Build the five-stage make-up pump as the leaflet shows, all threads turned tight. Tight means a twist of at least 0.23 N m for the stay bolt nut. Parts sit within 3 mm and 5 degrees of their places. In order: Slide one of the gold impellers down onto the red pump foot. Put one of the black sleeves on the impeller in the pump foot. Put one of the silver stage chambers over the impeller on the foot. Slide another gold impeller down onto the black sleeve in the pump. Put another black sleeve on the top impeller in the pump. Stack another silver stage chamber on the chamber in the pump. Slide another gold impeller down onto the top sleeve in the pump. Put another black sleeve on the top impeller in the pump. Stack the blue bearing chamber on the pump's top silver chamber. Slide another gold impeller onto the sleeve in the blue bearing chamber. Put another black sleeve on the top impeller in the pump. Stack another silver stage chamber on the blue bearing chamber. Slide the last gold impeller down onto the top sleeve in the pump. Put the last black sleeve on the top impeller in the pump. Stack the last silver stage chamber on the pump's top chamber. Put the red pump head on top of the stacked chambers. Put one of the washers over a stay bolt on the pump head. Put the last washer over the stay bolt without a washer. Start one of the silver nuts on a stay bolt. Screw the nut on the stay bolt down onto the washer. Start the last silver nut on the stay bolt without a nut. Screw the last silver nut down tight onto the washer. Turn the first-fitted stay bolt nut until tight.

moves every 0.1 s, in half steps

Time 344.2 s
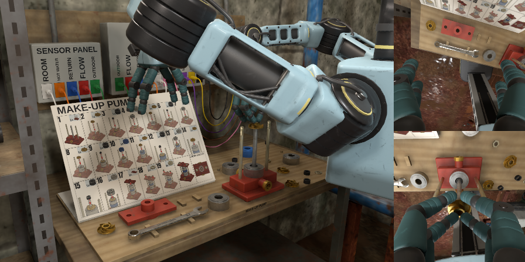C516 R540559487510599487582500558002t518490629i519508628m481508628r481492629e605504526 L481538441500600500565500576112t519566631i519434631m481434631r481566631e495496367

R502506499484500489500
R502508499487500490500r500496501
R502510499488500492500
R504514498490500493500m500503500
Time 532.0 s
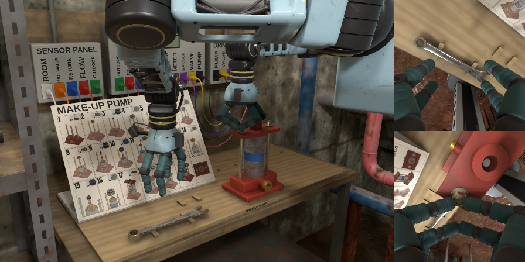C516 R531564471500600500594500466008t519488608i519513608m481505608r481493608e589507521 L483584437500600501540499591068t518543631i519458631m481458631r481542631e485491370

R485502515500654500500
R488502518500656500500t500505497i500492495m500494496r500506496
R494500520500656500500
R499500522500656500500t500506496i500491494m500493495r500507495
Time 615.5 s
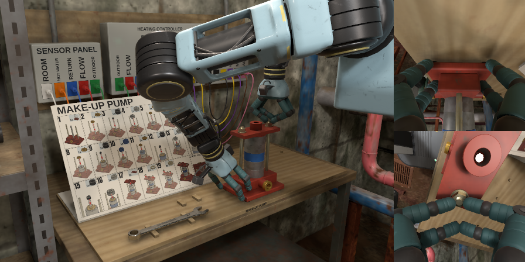C516 R556565495500600499414500552008t519488609i519512609m481506607r481494608e620499535 L528604472544584532441500581073t519545631i519455631m481463632r481537633e489513394

R519502479502656499500m500496497e502508499
R514502477500656500500i500492495m500495497r500505496e497506499
R508502474500656500500
R503502472500656500500t500506496i500491494m500494496r500506496
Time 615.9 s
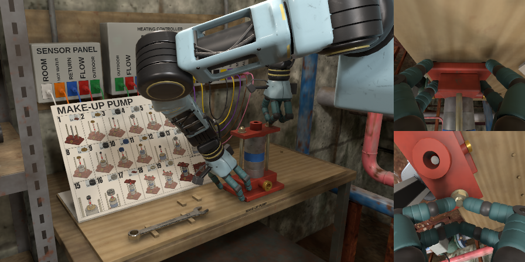C516 R558565491500600500498500600007t519488609i519512609m481506607r481494607e620500535 L528604472544584532441500581073t519545631i519455631m481463632r481537633e489513394

R497500473500656500500
R491500475500656500500
R486500478500656500500
R484500483498648501500e477514493
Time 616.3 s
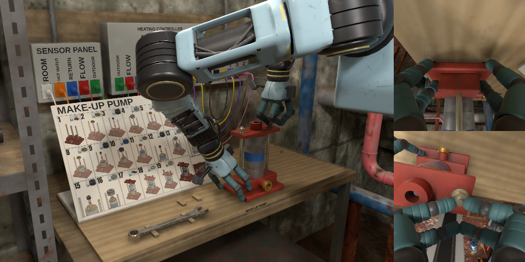C516 R557565487500600500577500564007t519489608i519512608m481506607r481494607e617503534 L528604472544584532441500581073t519545631i519455631m481463632r481537633e489513394

R486500489498606501500t500506496i500490493m500494495r500506495
R493500494498558501500
hold
hold
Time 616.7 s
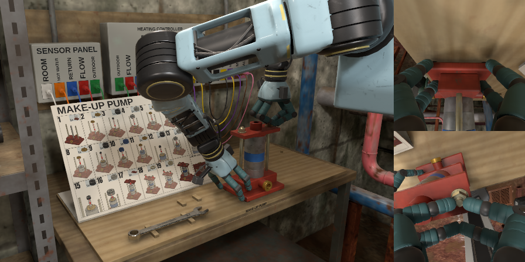C516 R555565486500600500594500533007t519489608i519512608m481505607r481494607e615504534 L528604472544584532441500581073t519545631i519455631m481462632r481537633e489513394

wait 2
Rt500503498i500495497m500497498r500503498
R504500498500490500500t500501500i500501500m500500501r500500501
R510500502500448500500t500498500i500502500m500502500r500498500
R516500506500400500500t500496500i500504500m500503500r500497500
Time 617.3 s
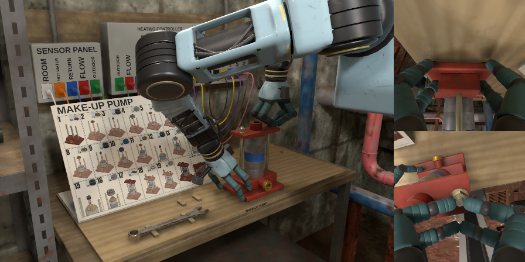C516 R556565486500600500589500546008t519488608i519513608m481507608r481493608e615504534 L528604472544584532441500581073t519545631i519455631m481462632r481537633e489513394

R519500514500364500500m500503499
R517498519500350500500
R512498523500346500500t500500501i500499500m500505500r500495500e520480506
R508500523500344500500t500501500i500499500m500505501e518478507
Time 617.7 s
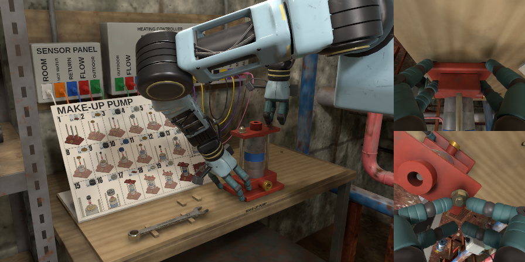C516 R558565489501600500524500597014t519485609i519515608m481511607r481489608e618502535 L528604472544584532441500581073t519545631i519455631m481462632r481537633e489513394

R501500523500344500500r500495501
R497500523500344500500m500503501
R490498522501344502500
R486498519500344500500i500500501m500501501
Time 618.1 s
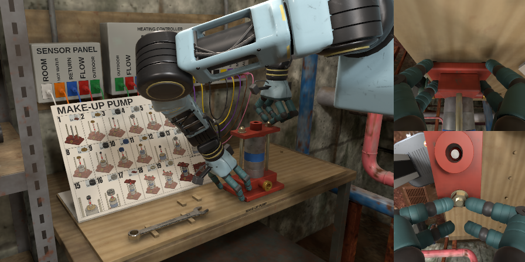C516 R557565493500600500448500586012t519486609i519515608m481514608r481486608e620500535 L528604472544584532441500581073t519545631i519455631m481462632r481537633e489513394

R482498514500344500500
R480500509500344500500
R478500505500344500500t500499500e479490496
R478500501500352500500e480488498
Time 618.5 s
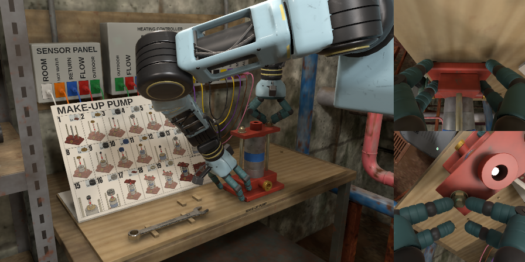C516 R554565495501600500400501502013t519486609i519515609m481515609r481486609e618499535 L528604472544584532441500581073t519545631i519455631m481462632r481537633e489513394

R486498497500394500500
R492500497501442502500
hold
hold
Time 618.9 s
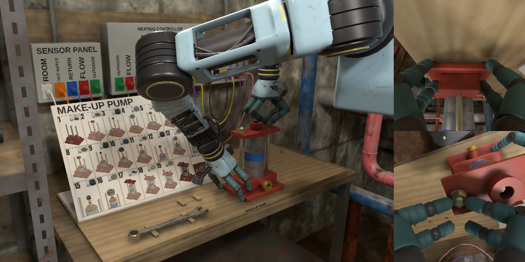C516 R552565495500600500406500466013t519485609i519515609m481515609r481486609e616497535 L528604472544584532441500581073t519545631i519455631m481462632r481537633e489513394

hold
R501498497500500500500
Rt500505500i500495499m500495500r500504500
hold
R502500499i500495500m500495500r500505500
Rt500499500i500500501m500495500r500505500
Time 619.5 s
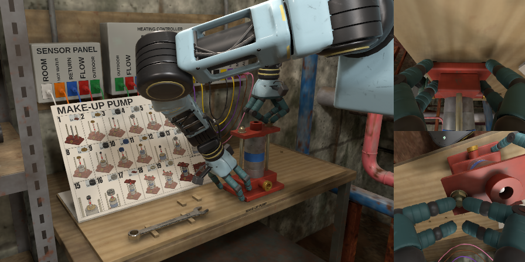C516 R552565495500600500406500466007t519488609i519511609m481510609r481489609e616497535 L528604472544584532441500581073t519545631i519455631m481462632r481537633e489513394

Ri500501500m500495500
Rm500495500r500504501
Rt500501500i500499500m500500499r500499500
Rt500507496i500489493m500492493r500509493
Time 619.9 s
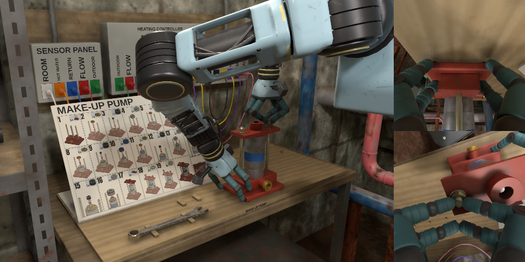C516 R552565495500600500406500466007t519488609i519511609m481507609r481492609e616497535 L528604472544584532441500581073t519545631i519455631m481462632r481537633e489513394

Rt500513490i500481484m500484483r500517483
Rt500516485i500477476m500479477r500521476
Rm500481479r500519479
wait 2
R509500500500540500500
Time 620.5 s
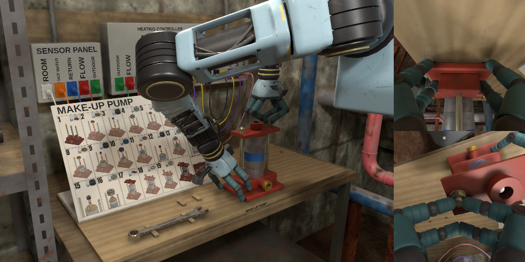C516 R552565495500600500406500466006t519488608i519511609m481504606r481495606e616497535 L528604472544584532441500581073t519545631i519455631m481462632r481537633e489513394

R516502502500580500500
R520502500500614500500
R523502497500624500500
R521502493500626500500
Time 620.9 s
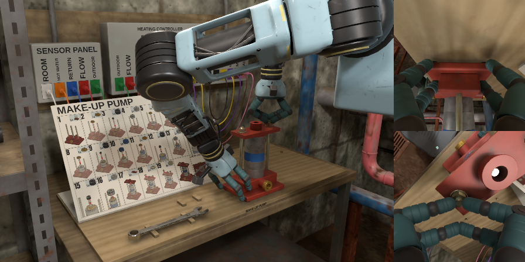C516 R554565495500600500402500518006t519488608i519511609m481504606r481495606e618498535 L528604472544584532441500581073t519545631i519455631m481462632r481537633e489513394

R520502491500622500500e509504500
R515502489499600498500
R511502491499574498500
R509502492499552498500
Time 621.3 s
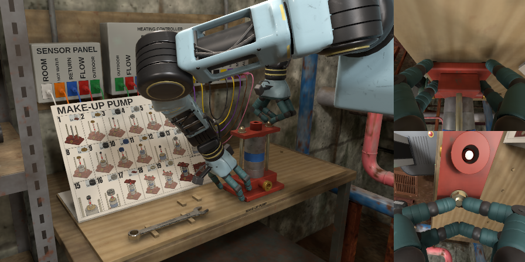C516 R556565494500600500426500568006t519488608i519511609m481504606r481495606e620499535 L528604472544584532441500581073t519545631i519455631m481462632r481537633e489513394

R508502492500544500500
R508502492500542500500
R506502493500542500500
R505502491500542500500
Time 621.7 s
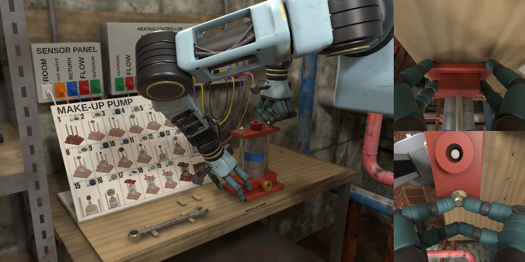C516 R557565493500600500447500585006t519488608i519511609m481504606r481495606e620500535 L528604472544584532441500581073t519545631i519455631m481462632r481537633e489513394

R505502491500542500500
R505502491500542500500
R505502491499542498500
R505502491499542498500
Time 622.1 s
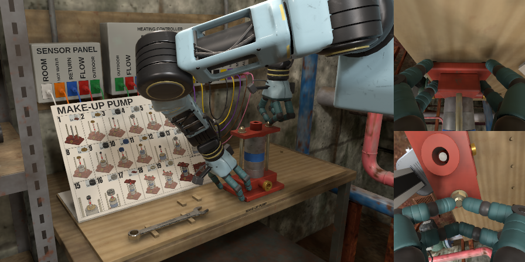C516 R558565492500600500472500596006t519488608i519511609m481504606r481495606e620500535 L528604472544584532441500581073t519545631i519455631m481462632r481537633e489513394

R505502491499542498500
R502502490500542500500
R502502490500542500500
R502502490500542500500
